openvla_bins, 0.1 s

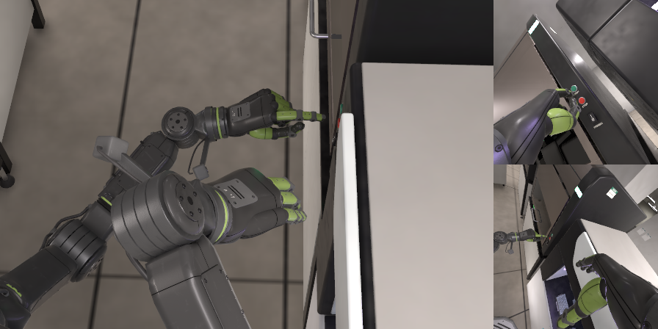R -10 75 862, 1 52 86, 73 -59 35, 96, tips 15 -12 123, 21 106 124, 4 106 125, -13 107 122, -28 104 102. L 100 -66 1395, 87 20 45, -49 47 73, 0, tips 33 -78 95, 28 -110 121, 5 -40 64, -10 -37 59, -22 -37 55. Camera 2241, -1 -51 -86

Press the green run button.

128 128 128 128 128 128 255 128 128 128 128 128 128 128 128 128 128 128 128 128 128 128 132 124 121 128 128 128 0 128 128 128 128 128 128 128 128 128 128 128 128 128 128 128
